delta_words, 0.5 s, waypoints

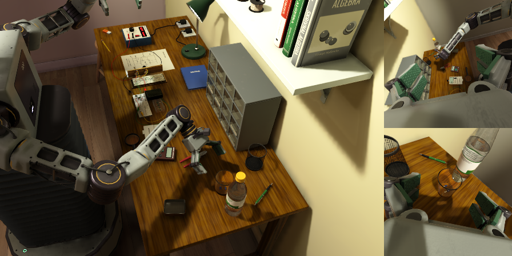R 106 1011 744, 60 63 -50, -64 0 -77, 112. L -235 559 1103, 37 52 -77, -91 3 -42, 112. Camera 1128, 2 73 68, 100 -2 0

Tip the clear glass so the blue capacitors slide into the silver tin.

R down 14 away 7 tipaway 1 cw 4 tipleft 1 L left 1 tipaway 0
